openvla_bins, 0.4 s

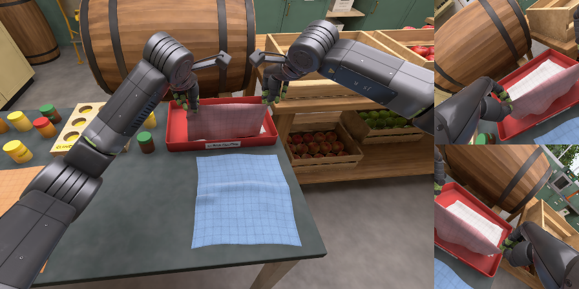R 147 -126 617, -3 69 73, -15 -72 68, 0, tips 14 44 122, 23 51 126, 5 46 125, -13 47 122, -28 49 109. L -63 -105 606, 10 67 73, 9 73 -68, 6, tips 15 -41 124, 20 -54 124, 4 -69 126, -12 -51 120, -28 -62 109. Base. Head -3 42. Camera 512, 0 -68 -73

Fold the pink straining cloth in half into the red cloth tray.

127 127 142 128 128 128 0 128 128 128 128 128 128 128 128 128 128 128 128 128 128 128 126 127 142 128 129 129 0 128 128 128 128 128 128 128 128 128 128 128 128 128 128 128 128 128 128 128 128
